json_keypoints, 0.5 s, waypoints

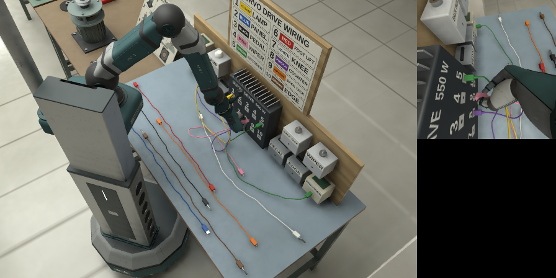R 249 -489 957, 71 -27 -65, -69 -42 -59, 4, tips 15 34 125, 15 61 126, 7 45 64. Base. Camera -733 -624 2158, 57 17 -80, 29 -96 0
{"arm": {"points": [164.3, -457.1, 1034.8, 257.7, -484.1, 963.6, 241.2, -494.0, 949.6], "thumb": [15.2, 33.9, 124.7], "index": [15.4, 60.6, 125.8], "middle": [6.7, 44.9, 63.6]}, "base": [0.0, 0.0, 0.000]}

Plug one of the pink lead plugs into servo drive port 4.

{"arm": {"points": [179.0, -477.6, 1040.3, 269.5, -495.7, 963.0, 255.9, -504.9, 951.7], "thumb": [15.3, 42.8, 122.0], "index": [16.7, 51.4, 122.9], "middle": [6.6, 44.7, 63.3]}, "base": [-0.2, 0.0, 0.000]}
